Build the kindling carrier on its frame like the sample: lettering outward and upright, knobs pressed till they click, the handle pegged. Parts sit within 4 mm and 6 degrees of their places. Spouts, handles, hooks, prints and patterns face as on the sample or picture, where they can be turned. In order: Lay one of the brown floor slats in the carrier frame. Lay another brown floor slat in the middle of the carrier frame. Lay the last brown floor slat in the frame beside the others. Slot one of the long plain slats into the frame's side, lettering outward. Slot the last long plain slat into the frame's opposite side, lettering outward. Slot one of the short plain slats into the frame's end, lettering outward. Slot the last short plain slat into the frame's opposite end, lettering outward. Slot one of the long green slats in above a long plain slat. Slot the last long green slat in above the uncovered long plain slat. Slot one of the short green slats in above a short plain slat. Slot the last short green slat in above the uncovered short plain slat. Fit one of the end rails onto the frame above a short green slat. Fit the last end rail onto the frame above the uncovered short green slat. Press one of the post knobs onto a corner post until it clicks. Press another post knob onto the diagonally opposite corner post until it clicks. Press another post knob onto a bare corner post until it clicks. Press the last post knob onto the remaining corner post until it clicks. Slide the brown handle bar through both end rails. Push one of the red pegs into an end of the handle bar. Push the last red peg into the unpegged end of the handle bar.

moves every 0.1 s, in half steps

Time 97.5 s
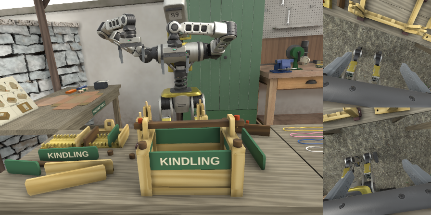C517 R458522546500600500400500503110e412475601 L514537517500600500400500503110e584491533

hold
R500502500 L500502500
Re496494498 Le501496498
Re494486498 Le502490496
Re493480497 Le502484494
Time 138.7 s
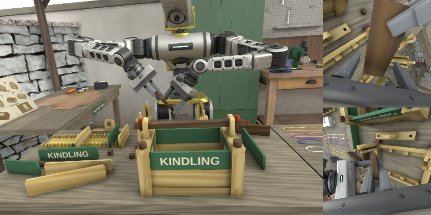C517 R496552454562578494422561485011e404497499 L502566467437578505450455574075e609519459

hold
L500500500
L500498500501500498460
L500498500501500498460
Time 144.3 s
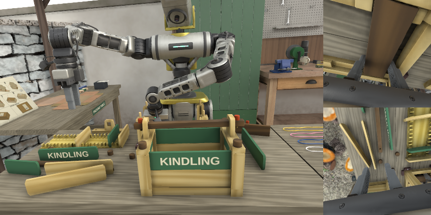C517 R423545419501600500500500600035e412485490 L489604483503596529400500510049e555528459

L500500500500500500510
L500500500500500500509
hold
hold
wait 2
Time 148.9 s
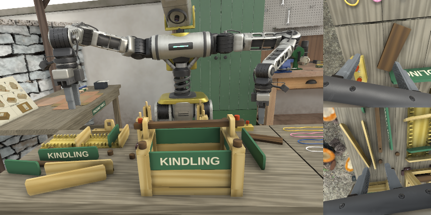C517 R423545419500600500500500600035e412485490 L604589467500600500459500409074e652507513

L495532450500510500500
L495540446500510500500e484502435
L497546462500508500500
L499550482
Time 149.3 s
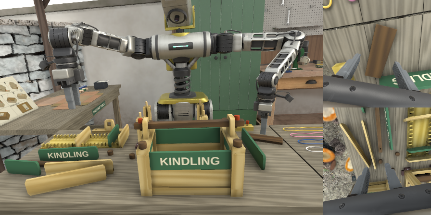C517 R423545418500600500500500600035e412484490 L603597457500600500453500412074e649508501

L498550499
L500540500
L500524500
L500512500
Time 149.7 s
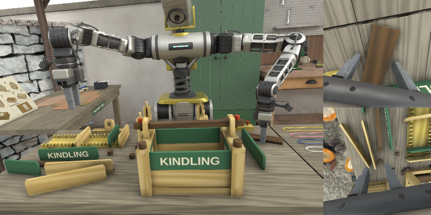C517 R423545419500600500500500600035e412484490 L603606457500600500453500412074e647510496

hold
hold
L500500500500500500460
L500500500500500500460
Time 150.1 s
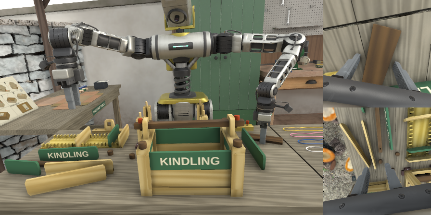C517 R423545419501600500500500600035e412484490 L603606457500600500453500412066e647510496

L500500500500500500460
L500500500500500500490
L500498500500500500490
L500498500500500500490
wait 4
L500478500
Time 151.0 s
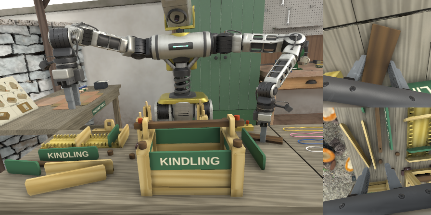C517 R423545419500600500500500600035e412484490 L603606457500600500453500412049e647510496

L500450500
L500416500
L498394499
L491382501500504500500
